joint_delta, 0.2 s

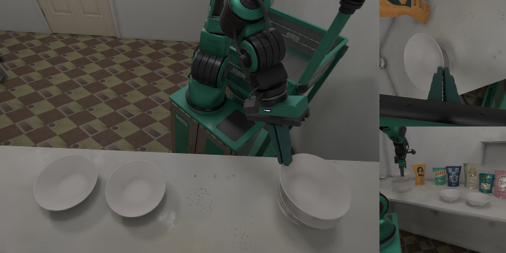R joints -19 -13 24 135 -32 25 66, 433 351 169, 0 57 -82, 0 -82 -57, 3. Camera 808 360 626, -46 -42 -79, -72 69 5

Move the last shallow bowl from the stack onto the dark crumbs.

R539490430499439544444497
